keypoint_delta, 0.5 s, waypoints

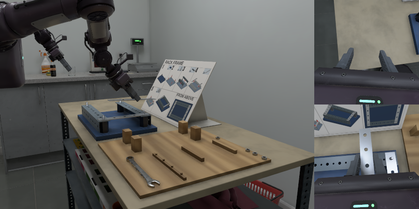R -90 185 1039, 56 78 28, 45 0 -89, 29. L -493 91 1443, 55 82 15, 26 0 -96, 60. Base. Camera 309, 0 20 98, 100 1 0

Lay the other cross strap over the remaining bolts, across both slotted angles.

R361511622509491504505491513 L500500500500500500500500500 B500500500
